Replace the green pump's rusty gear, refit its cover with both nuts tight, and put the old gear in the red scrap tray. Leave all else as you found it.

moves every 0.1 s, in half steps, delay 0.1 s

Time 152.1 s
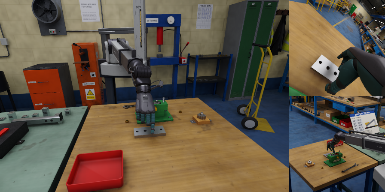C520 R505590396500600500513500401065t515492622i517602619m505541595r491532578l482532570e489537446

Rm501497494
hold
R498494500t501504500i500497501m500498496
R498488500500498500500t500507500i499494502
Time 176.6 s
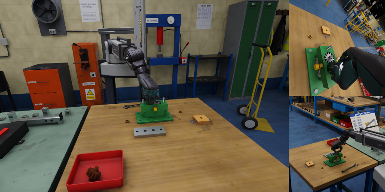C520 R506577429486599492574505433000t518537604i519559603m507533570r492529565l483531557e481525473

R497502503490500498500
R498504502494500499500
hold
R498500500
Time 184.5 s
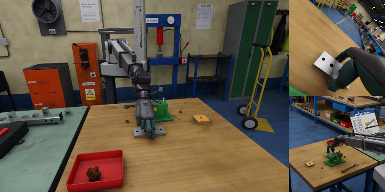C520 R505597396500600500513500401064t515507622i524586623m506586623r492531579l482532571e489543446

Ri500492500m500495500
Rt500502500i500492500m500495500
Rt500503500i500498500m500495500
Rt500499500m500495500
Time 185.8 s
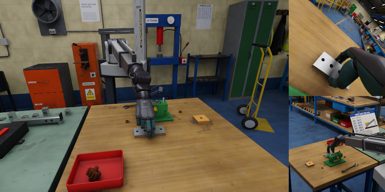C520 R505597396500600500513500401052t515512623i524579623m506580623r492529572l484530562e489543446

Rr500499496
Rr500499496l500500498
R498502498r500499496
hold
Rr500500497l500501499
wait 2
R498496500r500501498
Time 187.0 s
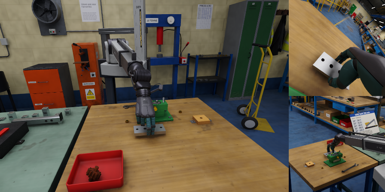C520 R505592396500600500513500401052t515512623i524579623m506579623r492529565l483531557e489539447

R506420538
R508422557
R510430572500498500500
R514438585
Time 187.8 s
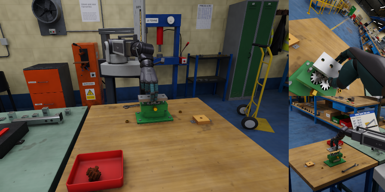C520 R510567426500600499515499401052t515512623i524579623m506579623r492529565l483531557e491518476

R503498531
R501504513
R499504504
R498502500
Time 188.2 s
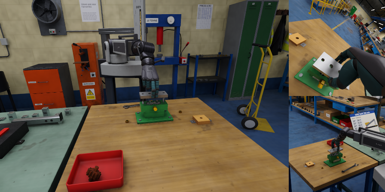C520 R511568431500600500515500401052t515512623i524579623m506579623r492529565l483531557e492518480

R498502500
hold
R498502500
hold
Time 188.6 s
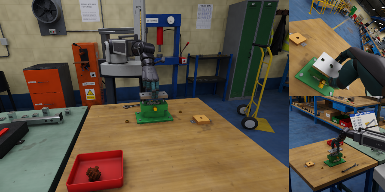C520 R511568431500600500515500401052t515512623i524579623m506579623r492529565l483531557e492519480

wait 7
R498500498
R498502498502500498500
R497504497503500497500
R497506497t501531491r499500498l501500500
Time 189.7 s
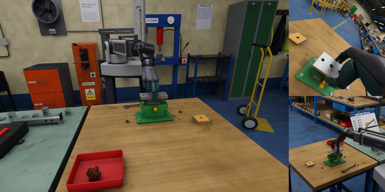C520 R511569431501600501515501401052t515512623i524579623m506579623r492529565l483531557e491519480

R498506498
R498508498
R498512500
R498516500
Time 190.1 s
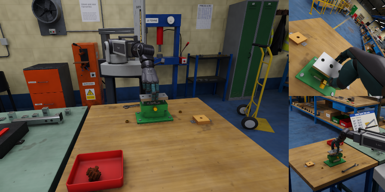C520 R511571430501600501515501401052t515512623i523579623m506580623r492529564l483531556e491521479

R498518498
R498520498
R496516499
R496510499
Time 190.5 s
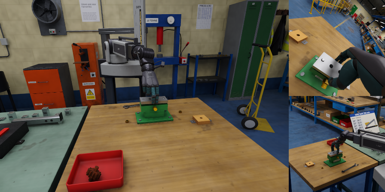C520 R511576430501600501515501401052t515513623i523579623m506580623r492529564l483531556e491525479

R498504498
hold
R498500500
hold
hold
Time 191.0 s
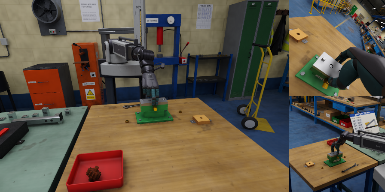C520 R511577430501600501515501401052t515512623i523580623m506580623r492529564l483531557e491525479

R498502498t501524494i499486498m500487497r500500499l500500501
Rt500508499i500495500m500496499l500500501
Rt500499500i500501500m500501500r499500500l501500500
Rr499500500l501500500
Rt500499500i500501500m500501500r500500499
Rr500500499
Rt500498500i500503500m500503500
Rt500494499i500507500m500506500r500500503l500500503
Ri500507500m500507500r500499505l500500508
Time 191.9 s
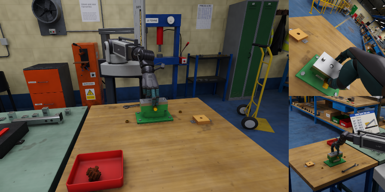C520 R511577430501600501515501401059t514509623i524583623m506583623r492528565l483531556e491525479

Rt500498500r500502508l500500506
R496498499t500501500i500501500m500502500r500501506l500501509
R496490499
R498482500r499501503l500501505
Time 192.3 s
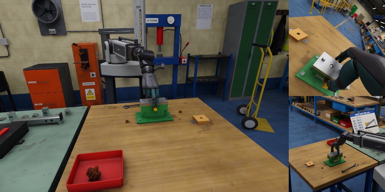C520 R511577430501600501515501401068t514506622i524589623m506589623r492529573l482531565e491525479

R498470498r499501503l500502504
R498464498l500501502
R498476500r500501502l500501502
hold
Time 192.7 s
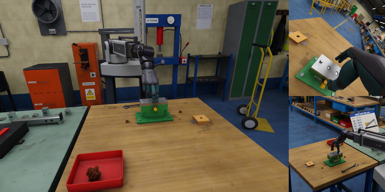C520 R511570430501600501515501401068t515506622i524589623m506589623r491531577l482532569e491520479

hold
hold
Ri500501500m500499500
Rt500496500i498505499m499488498
Rt500491501i495510498m499468488
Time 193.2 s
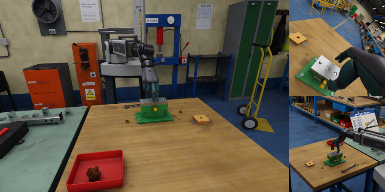C520 R511570431501600501515501401068t514505622i523590623m506586623r491531578l482532570e491520479

Rt501487500i494512496m500456474
Rt501488500i494510497m501463469
Rm501482481
Rm501494492
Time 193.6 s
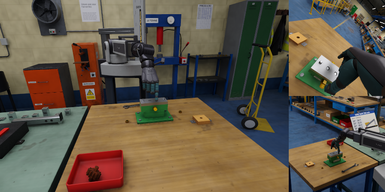C520 R511570431501600501515501401066t515491622i516603619m506540593r491531578l482532570e491520479

Rm500497494
hold
R500500498t500504500i500497501
R508500502t500507500i500494502
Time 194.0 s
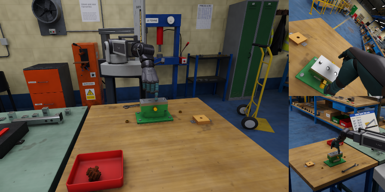C520 R512570431501600501515501401064t515491622i516603619m506537588r491531578l482532570e492520479

R521502507500498500500t500510500i500491503
R534506512500494500500t500510499i500490502
R548512515500488500500t500509497i500490497
R563520520500484500500t499510490i499490491
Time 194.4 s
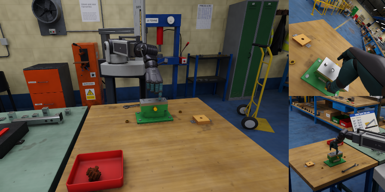C520 R519572433501600501520501402046t515503621i516590621m506537587r491531578l482532570e497521481

R571528522500482500500t500510487i500490487
R574536525500478500500t501510488i501490487
R574542525498476500500t501509492i501490492
R572548524498476500500t501509494i501490496
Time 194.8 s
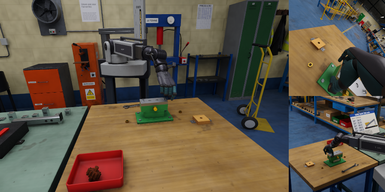C520 R535579439500600500535500406026t516516607i516577606m506537587r491531578l482532570e508527484

R563552520500480498500t501510497i501491499
R550550515500484498500t501504498
R533540509500490498500t500504499
R517528506500494498500t500503500
